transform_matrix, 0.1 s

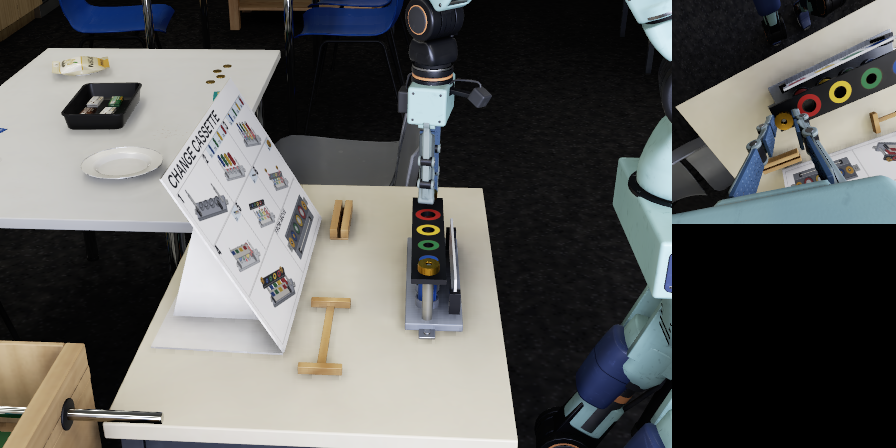R 373 -211 916, 0 0 -100, 18 98 0, 28. Base. Camera 408 1173 1548, 8 -89 -45, -100 -8 -2
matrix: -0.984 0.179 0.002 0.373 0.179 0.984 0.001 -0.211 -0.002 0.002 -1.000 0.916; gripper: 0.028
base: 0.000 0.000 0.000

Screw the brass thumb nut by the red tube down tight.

matrix: -0.789 0.614 0.002 0.372 0.614 0.789 0.000 -0.212 -0.002 0.002 -1.000 0.917; gripper: 0.019
